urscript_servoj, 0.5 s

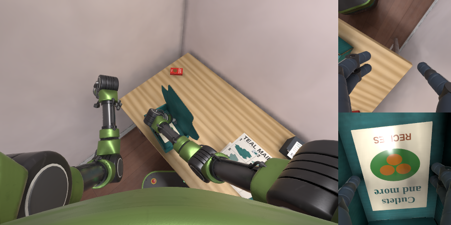R joints -42 14 61 -38 -88 -75, 442 18 804, -5 -2 -100, -53 85 1, 119, tips 0 -68 146, 12 68 147, -12 67 147. L joints 6 6 100 -35 -87 -120, 522 328 972, 0 -1 -100, 35 94 -1, 77, tips 0 47 146, 12 -47 147, -12 -46 147. Torso joints 762. Base. Head 0 64. Camera 96 2 1747, 44 0 -90, 0 -100 0
servoj([-0.7386, 0.2461, 1.0726, -0.6709, -1.5273, -1.3028]) # right
rq_move(15) # right
set_thumb([0.000, -0.068, 0.146]) # right
set_index([0.012, 0.068, 0.147]) # right
set_middle([-0.012, 0.067, 0.147]) # right
servoj([0.0982, 0.1081, 1.7520, -0.6100, -1.5159, -2.1009]) # left
rq_move(99) # left
set_thumb([0.000, 0.047, 0.146]) # left
set_index([0.012, -0.047, 0.147]) # left
set_middle([-0.012, -0.046, 0.147]) # left
set_torso([0.762])
set_base([0.000, 0.000, 0.0000])
set_head([-0.0010, 1.1172])

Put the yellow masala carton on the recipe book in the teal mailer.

servoj([-0.7670, 0.0191, 1.7113, -0.6345, -1.8405, -1.3951]) # right
rq_move(19) # right
set_thumb([0.000, -0.067, 0.146]) # right
set_index([0.012, 0.067, 0.147]) # right
set_middle([-0.012, 0.066, 0.147]) # right
servoj([0.0975, 0.1067, 1.7550, -0.6105, -1.5170, -2.1011]) # left
set_thumb([0.000, 0.048, 0.146]) # left
set_middle([-0.012, -0.047, 0.147]) # left
set_base([0.000, 0.000, -0.0003])
